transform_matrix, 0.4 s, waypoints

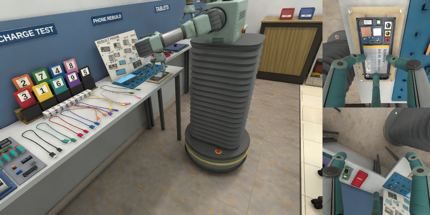R 380 -247 1081, 0 0 -100, 0 100 0, 142, tips 0 -82 147, 71 41 147, -71 41 147. L 399 199 833, 0 0 -100, 87 49 0, 55, tips 0 34 146, 31 -18 147, -31 -19 147. Base. Camera -298 1200 1310, 49 -68 -54, -84 -54 -8
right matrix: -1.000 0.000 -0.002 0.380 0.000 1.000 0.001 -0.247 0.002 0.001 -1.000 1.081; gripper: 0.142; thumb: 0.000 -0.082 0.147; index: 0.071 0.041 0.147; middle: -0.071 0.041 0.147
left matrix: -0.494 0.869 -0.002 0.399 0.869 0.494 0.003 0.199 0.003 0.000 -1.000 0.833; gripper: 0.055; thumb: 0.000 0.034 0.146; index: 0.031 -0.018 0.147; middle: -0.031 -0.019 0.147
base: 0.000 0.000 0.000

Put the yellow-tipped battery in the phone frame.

right matrix: -1.000 0.000 -0.002 0.380 0.000 1.000 0.000 -0.247 0.002 0.000 -1.000 1.082
left gripper: 0.061; thumb: 0.000 0.039 0.147; index: 0.033 -0.019 0.147; middle: -0.034 -0.020 0.147
base: 0.000 0.000 -0.001
